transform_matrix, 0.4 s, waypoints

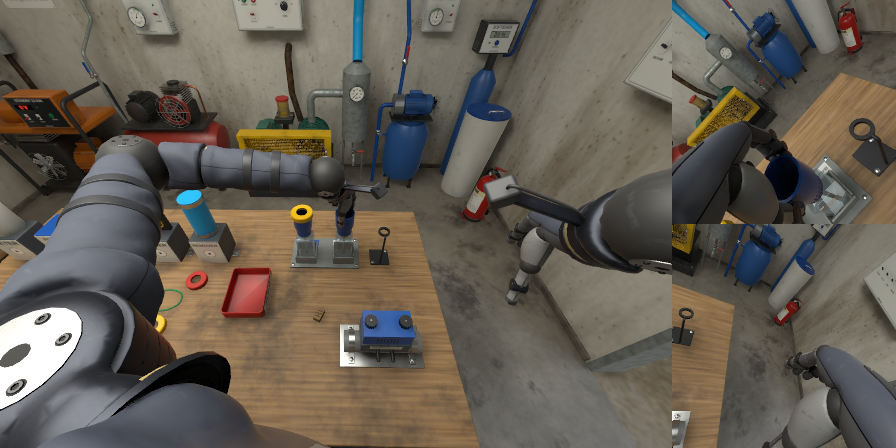R 444 -95 347, 0 0 -100, 100 0 0, 96, tips 15 -12 123, 21 106 124, 4 106 125, -13 107 122, -28 104 102. L 564 251 187, -1 0 -100, -98 -21 1, 44, tips 15 -16 124, 24 -75 125, 6 -75 125, -10 -40 60, -20 -39 54. Base. Camera 121 39 667, 61 33 -72, 47 -88 0
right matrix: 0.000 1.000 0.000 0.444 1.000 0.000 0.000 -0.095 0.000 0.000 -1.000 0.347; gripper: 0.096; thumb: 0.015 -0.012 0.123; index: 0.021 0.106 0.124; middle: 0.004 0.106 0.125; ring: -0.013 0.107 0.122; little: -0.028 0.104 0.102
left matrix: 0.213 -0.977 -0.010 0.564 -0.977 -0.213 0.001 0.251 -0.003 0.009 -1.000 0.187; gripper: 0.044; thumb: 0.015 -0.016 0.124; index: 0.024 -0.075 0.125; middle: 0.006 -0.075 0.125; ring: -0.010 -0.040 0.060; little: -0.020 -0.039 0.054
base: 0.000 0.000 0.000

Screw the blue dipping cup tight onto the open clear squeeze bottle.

right matrix: 0.000 1.000 0.000 0.445 1.000 0.000 0.000 -0.095 0.000 0.000 -1.000 0.347
left matrix: -0.453 -0.891 -0.004 0.564 -0.891 0.453 0.000 0.250 0.002 0.004 -1.000 0.187; gripper: 0.029; thumb: 0.016 -0.038 0.120; index: 0.023 -0.063 0.123; middle: 0.006 -0.064 0.122; ring: -0.010 -0.041 0.057; little: -0.021 -0.040 0.052
